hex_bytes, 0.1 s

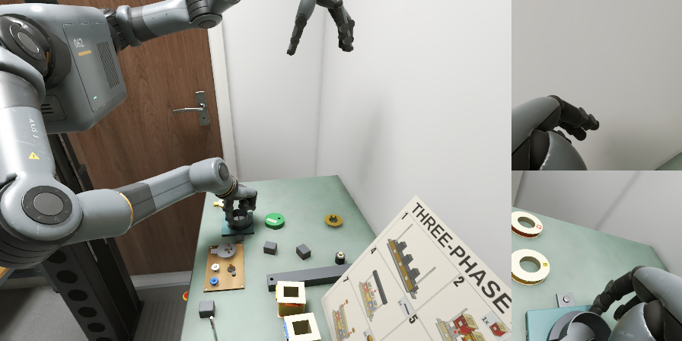R -74 513 648, -2 100 0, 63 1 77, 36, tips 17 9 123, 26 78 125, 6 45 63, -14 43 57. L 130 65 631, 0 100 -1, -100 0 -8, 96, tips 17 13 122, 29 -106 123, 6 -107 125, -18 -107 121. Camera 550, -3 49 87, 100 6 0

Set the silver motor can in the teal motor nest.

800800800800800800958800800800801813800800800800800800800800800800800800800000800800800800800800800800800800800800
